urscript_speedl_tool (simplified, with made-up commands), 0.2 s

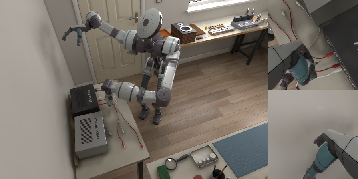R -536 724 1313, -42 65 -63, -89 -19 41, 119, tips 21 -14 152, 30 130 154, 6 130 155. L -279 1211 1103, -23 71 66, -32 -70 64, 0, tips 24 -45 132, 27 -69 135, 8 -56 79. Base. Camera 1277, -3 70 71, 100 4 0

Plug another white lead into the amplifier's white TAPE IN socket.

right: speedl(in_tool([0.000, 0.000, 0.000, 0.00, 0.00, 0.00]), a=5)
right: rq_move(0)
right: set_thumb([0.000, 0.000, 0.000])
right: set_index([0.000, 0.000, 0.000])
right: set_middle([0.000, 0.000, 0.000])
left: speedl(in_tool([0.134, 0.011, 0.001, -0.01, 0.04, 0.02]), a=5)
left: rq_move(254)
left: set_thumb([0.000, 0.000, 0.000])
left: set_index([0.000, 0.000, 0.000])
left: set_middle([0.000, 0.000, 0.000])
set_base([0.000, 0.000, 0.00])
